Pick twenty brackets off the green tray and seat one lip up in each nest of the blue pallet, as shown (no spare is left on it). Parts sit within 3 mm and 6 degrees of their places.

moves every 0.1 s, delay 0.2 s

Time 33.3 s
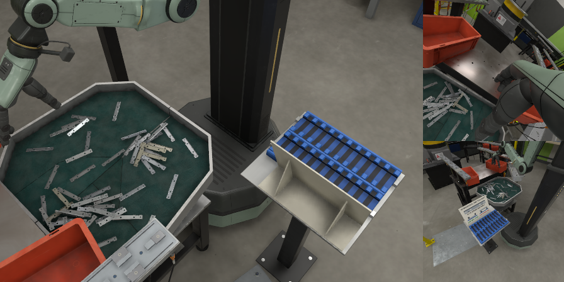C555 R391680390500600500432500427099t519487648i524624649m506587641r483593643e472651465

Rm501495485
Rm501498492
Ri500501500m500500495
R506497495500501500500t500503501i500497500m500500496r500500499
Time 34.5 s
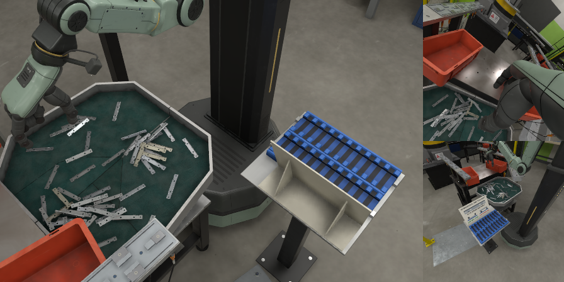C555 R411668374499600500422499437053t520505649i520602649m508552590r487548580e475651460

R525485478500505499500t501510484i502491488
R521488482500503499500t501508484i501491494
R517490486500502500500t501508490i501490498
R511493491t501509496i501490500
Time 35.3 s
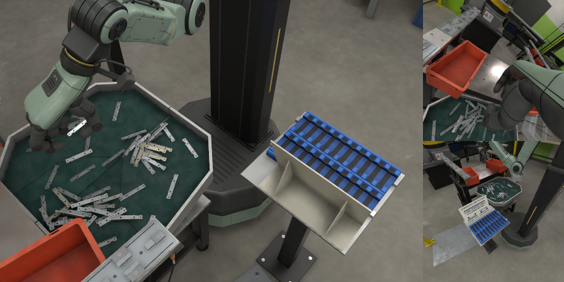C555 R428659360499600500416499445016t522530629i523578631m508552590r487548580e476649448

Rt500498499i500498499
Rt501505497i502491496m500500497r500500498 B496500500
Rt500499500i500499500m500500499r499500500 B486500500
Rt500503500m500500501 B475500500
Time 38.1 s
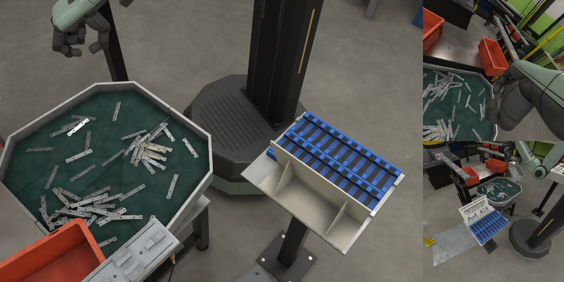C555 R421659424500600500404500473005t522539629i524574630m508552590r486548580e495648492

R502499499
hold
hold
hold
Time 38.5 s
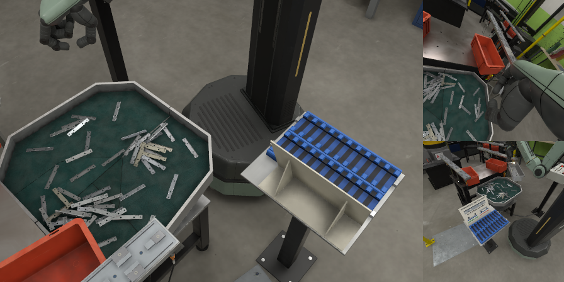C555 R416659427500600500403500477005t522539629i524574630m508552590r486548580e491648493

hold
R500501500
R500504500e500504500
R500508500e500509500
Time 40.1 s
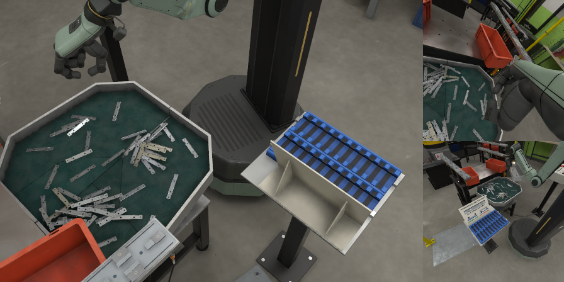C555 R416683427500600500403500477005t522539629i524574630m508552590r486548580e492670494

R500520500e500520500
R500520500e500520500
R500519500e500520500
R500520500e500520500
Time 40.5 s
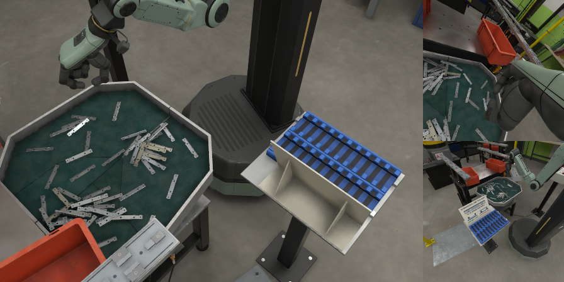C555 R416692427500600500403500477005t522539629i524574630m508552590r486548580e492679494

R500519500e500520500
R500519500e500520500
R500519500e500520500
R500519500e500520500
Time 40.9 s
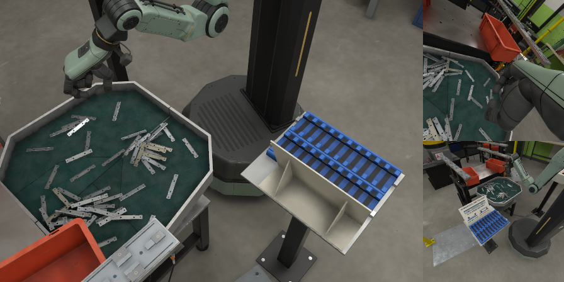C555 R416701427500600500403500477005t522539629i524574630m508552590r486548580e492688494

R500520500e500520500
R500520500e500520500
R500520501e500520500
R500520501e500520500
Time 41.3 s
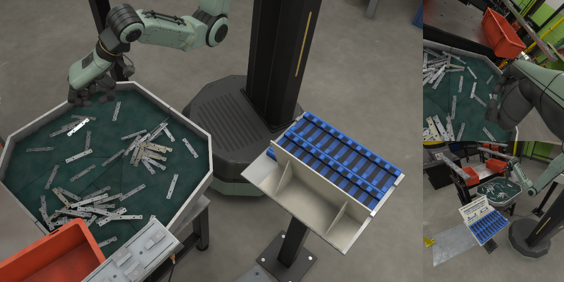C555 R416710427500600500403500477005t522539629i524574630m508552590r486548580e492697494

R500520500e500520500
R500518500e499520499
R500513500e498519497
R500508500e498512498
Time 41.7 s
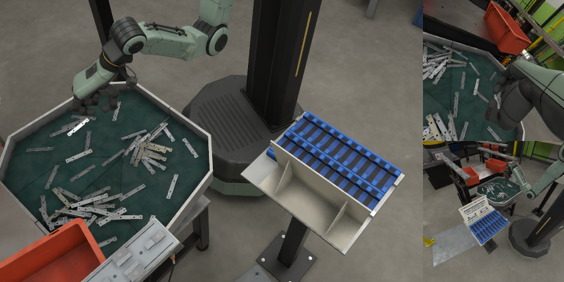C555 R416719427500600500403500477005t522539629i524574630m508552590r486548580e492708494

Re499504499
R500501500
hold
hold
hold
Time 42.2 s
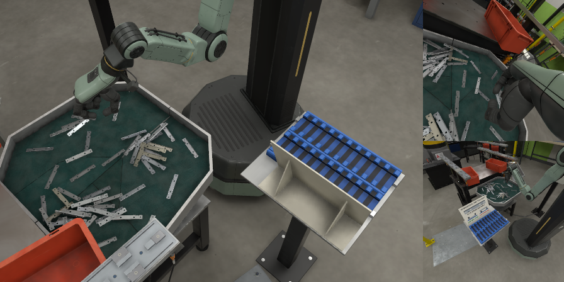C555 R416721427500600500403500477005t522539629i524574630m508552590r486548580e491711493

R501506511500502500500
R501512523500504500500
R501515532500506500500
R501517537500507500500
R501520540500508500500
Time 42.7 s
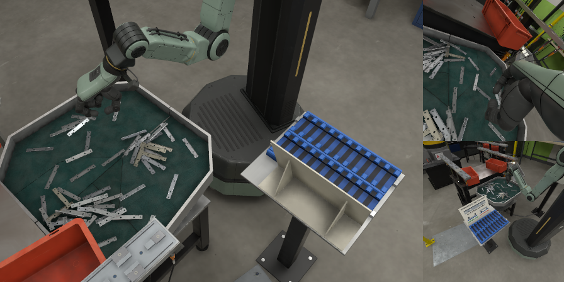C555 R416725434500600500402500481005t522539629i524574630m508552590r486548580e495713499

R501521541500509500500
R502520540500510500500
R501518537501509500500
R501516532501507500500
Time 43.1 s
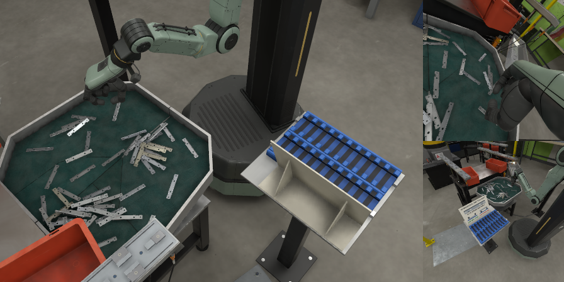C555 R416733450500600499400500492005t522539629i524574630m508552590r486548580e502715508

R501514528501505501500
R501512523501504501500
R501509518500503500500
R500505509
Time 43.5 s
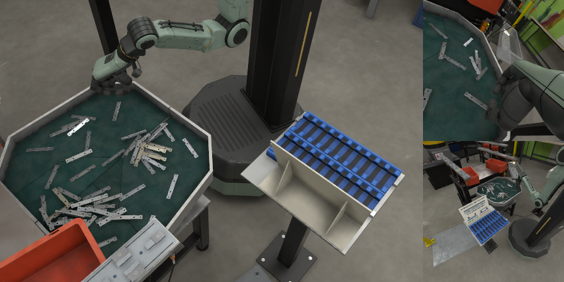C555 R416740465500600500400500504005t522539629i524574630m508552590r486548580e510716516

R500501502
hold
R500500500
R500501499
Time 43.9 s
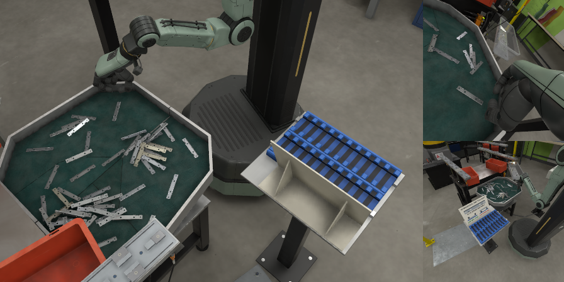C555 R417742470500600499400500506005t522539629i524574630m508552590r486548580e513716518

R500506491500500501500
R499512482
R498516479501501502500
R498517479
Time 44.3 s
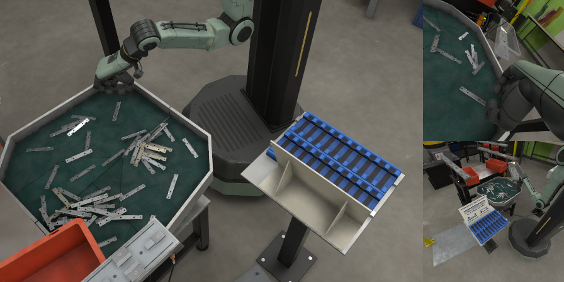C555 R417745466499600500400499506005t522539629i524574630m508552590r486548580e512716517

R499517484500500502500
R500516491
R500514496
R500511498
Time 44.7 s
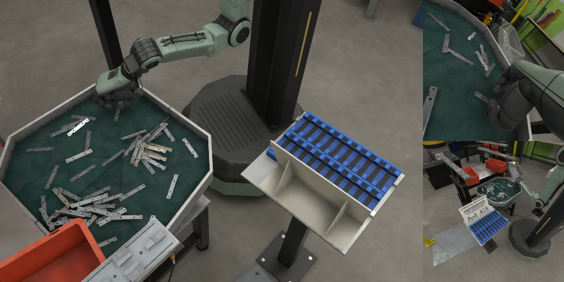C555 R416753459497600501400497507005t522539629i524574630m508552590r486548580e511716516

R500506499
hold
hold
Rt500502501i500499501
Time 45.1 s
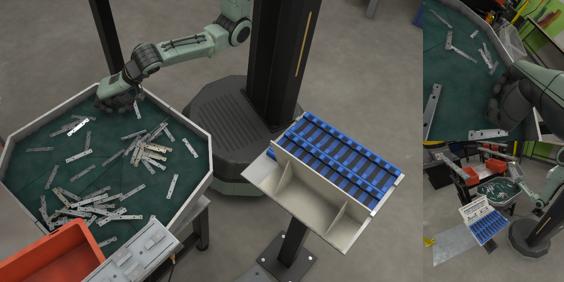C555 R416755458496600500400496507005t522539628i524574630m508552590r486548580e511716516

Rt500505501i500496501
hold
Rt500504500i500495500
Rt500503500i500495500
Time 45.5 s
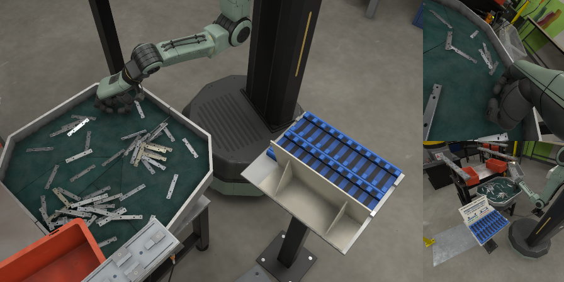C555 R416755458496600500400496507001t522542629i524572631m508552590r486548580e511716516

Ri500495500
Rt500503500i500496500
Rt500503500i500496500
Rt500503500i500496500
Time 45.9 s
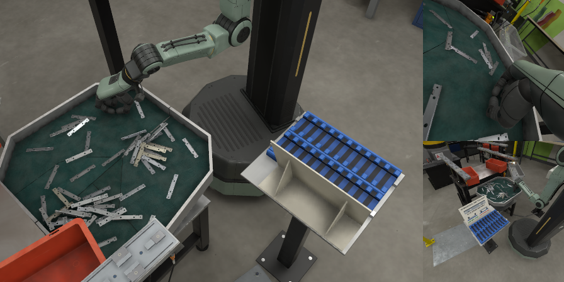C555 R416755458496600500400496507000t522545628i525566630m508552590r486548580e511716516

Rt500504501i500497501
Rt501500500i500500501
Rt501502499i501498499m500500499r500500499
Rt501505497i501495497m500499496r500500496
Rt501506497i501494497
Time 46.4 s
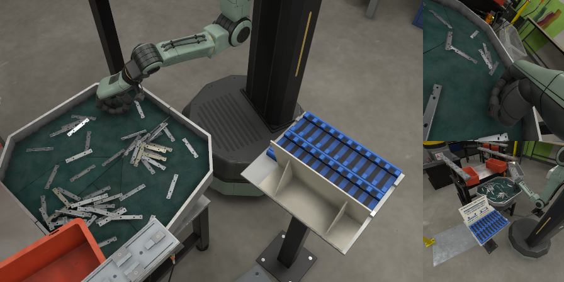C555 R416755458496600500400496507000t522548629i525564630m508552589r486548579e511716516

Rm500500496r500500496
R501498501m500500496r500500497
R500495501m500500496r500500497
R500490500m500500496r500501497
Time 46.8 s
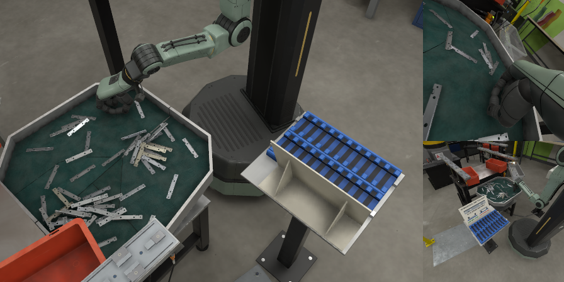C555 R416755458497600500400497507000t522548628i525562630m508552585r486548575e511716516

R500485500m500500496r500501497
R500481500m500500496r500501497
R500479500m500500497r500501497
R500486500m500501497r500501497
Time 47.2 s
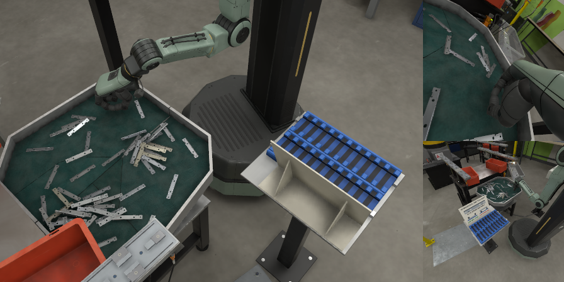C555 R416750458497600500400496507000t522548628i525562630m508552580r486549571e511716516

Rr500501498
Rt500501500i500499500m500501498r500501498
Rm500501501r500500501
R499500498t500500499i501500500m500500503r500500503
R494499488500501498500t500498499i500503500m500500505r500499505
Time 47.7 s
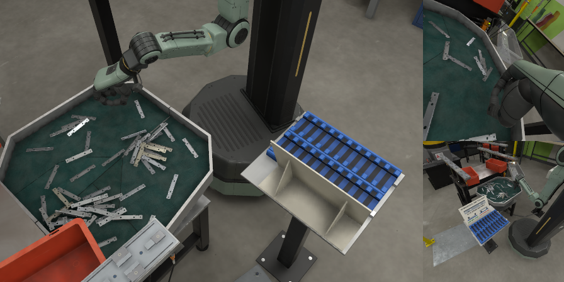C555 R416745458497600500400497507000t522548628i525563630m508553576r486551567e509716515

R488498476500501497500t500494500i499508500m500500507r500499506
R482497467500501498500t500491501i498511501m500500507r500499507
R478497462500502499500m500500507r500499507
R474497460499503500500i499505500m500499506r500499505
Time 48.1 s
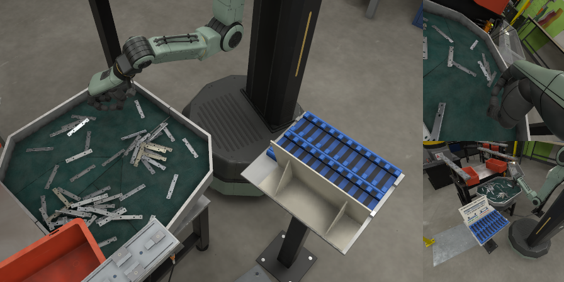C555 R412745451499600500400499508000t522544628i525568630m508553582r486550573e504716510

R471497459499502500500i500501500
R469497459500502500500
R469497461500503500500i500499500
R470497464
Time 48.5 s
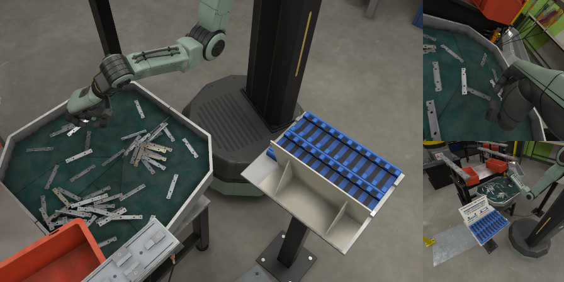C555 R401743432500600500401500512006t522538629i524575631m508552589r487549579e490711495

R471497466499502501500
R474498470
R477498475499501501500
R481499480499501501500
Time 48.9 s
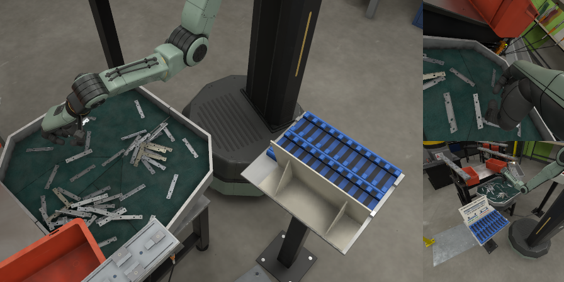C555 R386742415501600501401501516006t522538629i524574631m508552590r487549579e474700476

R486499484
R493499492
hold
hold
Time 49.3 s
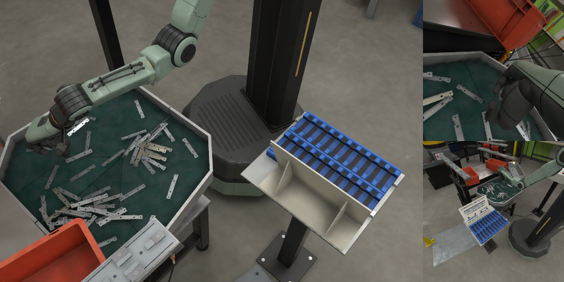C555 R380742407500600500401500517006t522538629i524574631m508552590r486549579e468694470

hold
R499501500
R498504495
R497509487500500501500
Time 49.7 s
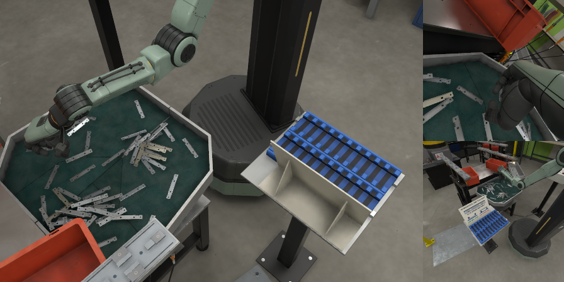C555 R380742408500600500401500517006t522538629i524574631m508552590r486549579e468694470

R496514481501500502500
R496517479
R497517481500500502500
R498517487
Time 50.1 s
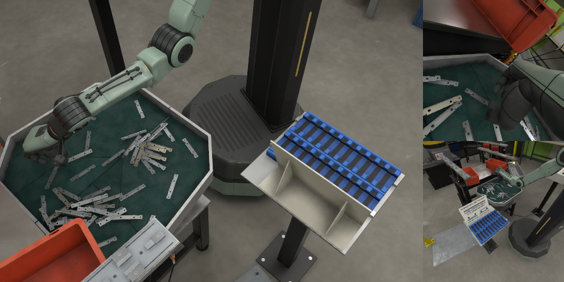C555 R378747401499600501401499517006t522538629i524574631m508552590r487549579e467691466

R499515493
R499512497
R500508500500500501500
R500503500
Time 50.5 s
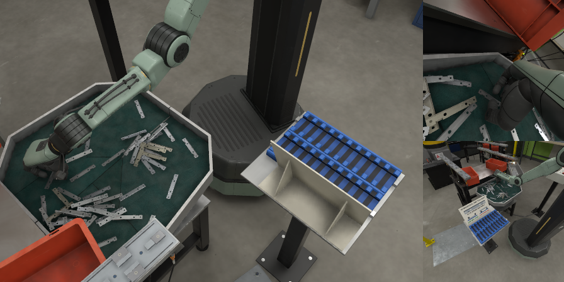C555 R378755396497600501401497517006t522538629i524574631m508552590r487549579e464686460

Rt501501500
Ri500501500
Ri500498500
Rt500504500i500495500
hold
Rt500504500i500495500
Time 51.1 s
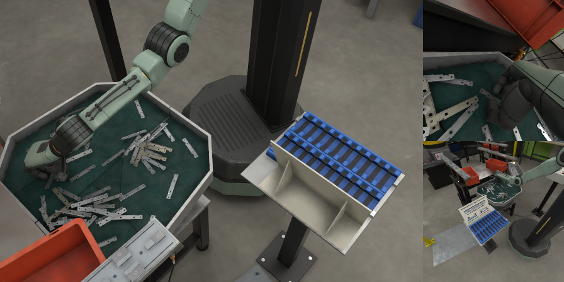C555 R377755396496600501401496517005t522539628i524574630m508552590r487549579e465686460

Rt500503500i500496500
Rt500503500i500496500
Rt500500499i500499499
Rt501502498i501497498m500500497r500500498
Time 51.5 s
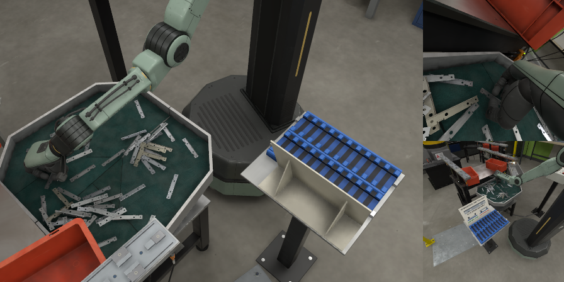C555 R377755396496600501401496517000t522542629i524568631m508552590r487549580e465686460

Rt501504497i501495497m500499496r500500496
hold
Rt501505498m500500496r500500496
R501499501m500500496r500500497
